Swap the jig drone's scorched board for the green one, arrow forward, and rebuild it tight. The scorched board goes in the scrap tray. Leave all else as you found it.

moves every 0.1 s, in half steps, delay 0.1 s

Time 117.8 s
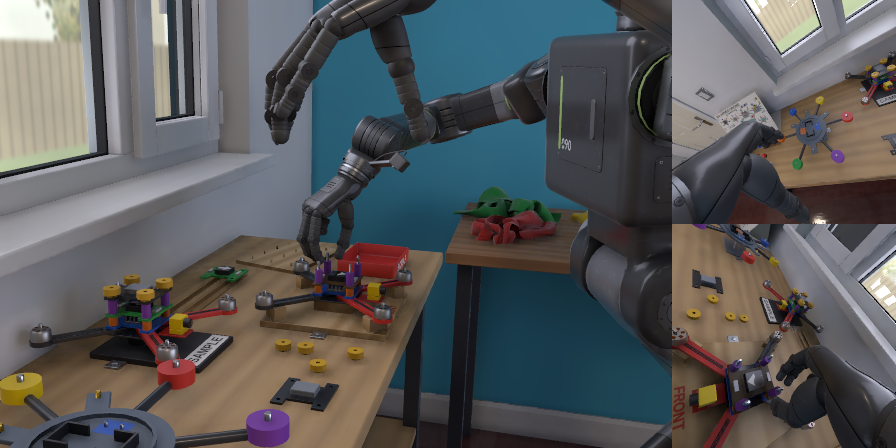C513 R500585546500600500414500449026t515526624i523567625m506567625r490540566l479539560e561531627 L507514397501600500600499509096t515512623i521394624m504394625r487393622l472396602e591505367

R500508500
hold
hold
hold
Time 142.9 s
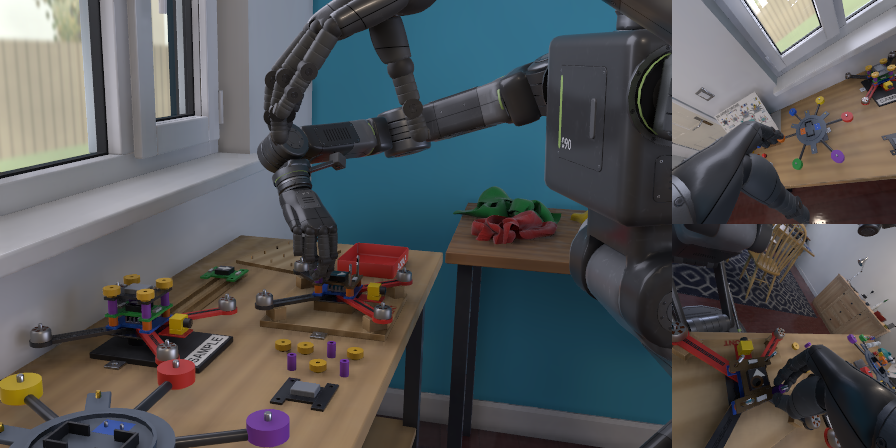C513 R496587533500600500551500414005t515536625i525557626m507556626r490541566l479539560e537535603 L507514397501600500600499509096t515512623i521394624m504394625r487393622l472396602e591505367

Rt501507497i499496498m500498498l500500499
Rt502513496i498495498m499496498r500500497l500500497
R501496502t502515495i498493497m499494497l501500497
R501482502r500500497e498488504
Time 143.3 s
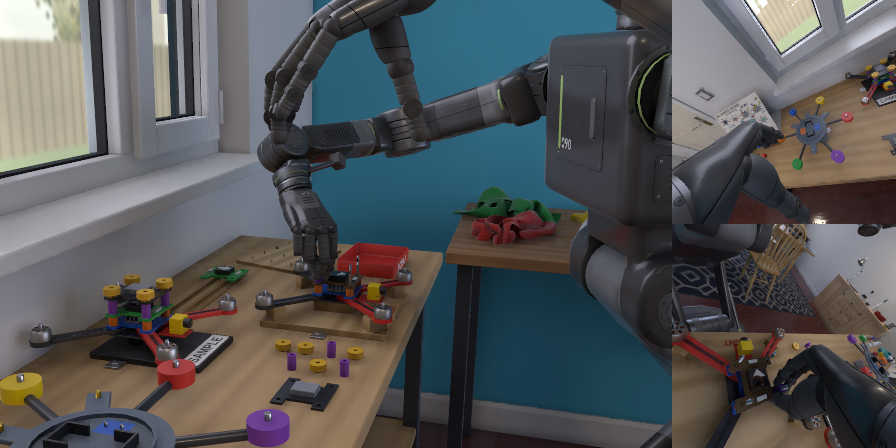C513 R496587533500600500551500414003t514538624i524557626m506555625r490541563l479539557e537535603 L507514397501600500600499509096t515512623i521394624m504394625r487393622l472396602e591505367

R501464502t502513496i498492497r500500497l501501498e496480505
R501448502l500500498e495476507
R502440499499502498500t503512496r500500497l500500498e493474504
R497450486499508498500r500500497l500500498e491482496
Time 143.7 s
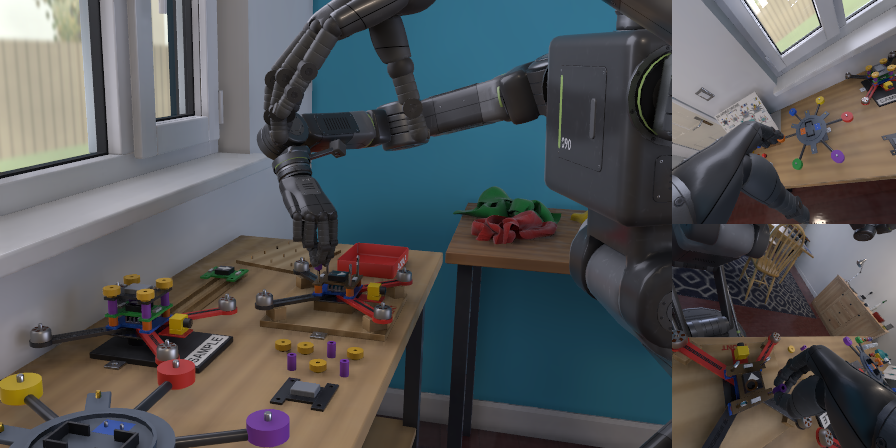C513 R496579533500600500550500414003t514538624i524557626m506555625r490540560l479540555e536531604 L507514397501600500600499509096t515512623i521394624m504394625r487393622l472396602e591505367

R492466465500516500500
R481490435500526500500r500501497l500501498
R474502409500534500500
R467514390500540500500
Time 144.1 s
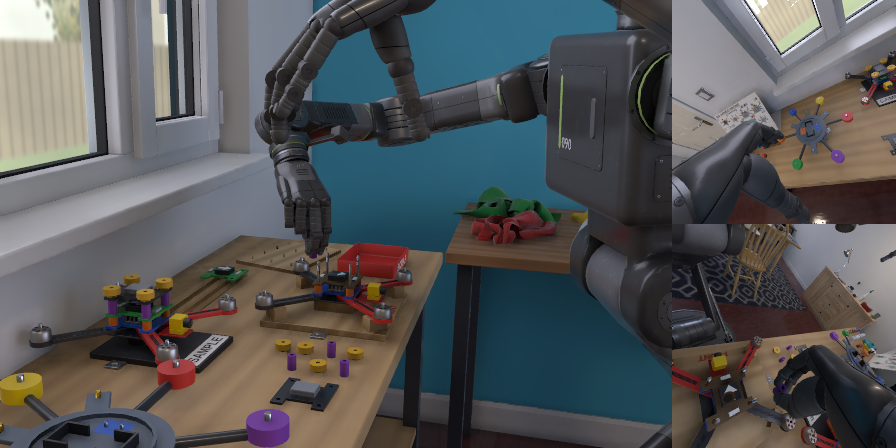C513 R493575521501600500536500407003t515538624i524557626m506555625r490541557l479541552e532531599 L507514397501600500600499509096t515512623i521394624m504394625r487393622l472396602e591505367

R464520380499544503500r499501499l500501499e465510430
R463526378499546503500e466506423
R463530381499546503500
R468542394498544501500
